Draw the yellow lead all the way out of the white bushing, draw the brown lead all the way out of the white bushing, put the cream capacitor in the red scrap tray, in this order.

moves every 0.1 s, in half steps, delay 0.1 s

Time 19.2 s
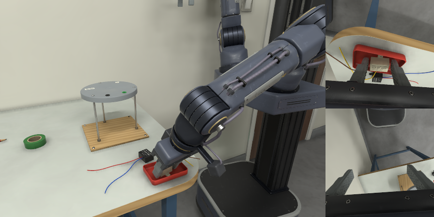C522 R524491503500600500528500404110e578443559 L500592366469587539422500438045e583510377

L520446478
L524438477
L523436475
L522440477
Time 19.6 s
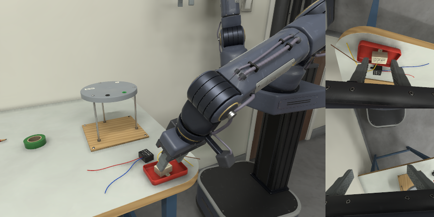C522 R524491503500600500528500404110e578443559 L504582362469587539422500438045e586505376

L517454483
L514466486
L507482495
hold
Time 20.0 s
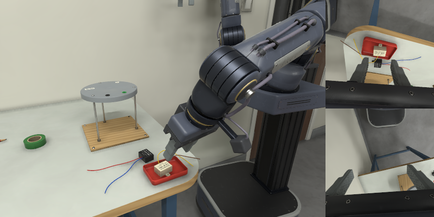C522 R524491503500600500528500404110e578443559 L507573357469587539422500438045e589501377

L501498504
hold
hold
hold
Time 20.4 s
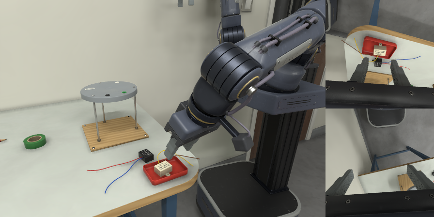C522 R524491503500600500528500404110e578443559 L508572357469587539422500438045e589501377

hold
hold
hold
hold
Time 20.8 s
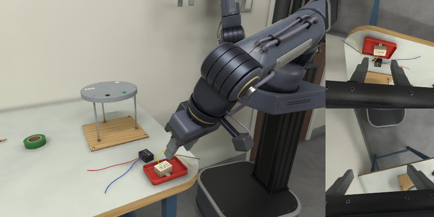C522 R524491503500600500528500404110e578443559 L508572357469587539422500438045e589501377

done
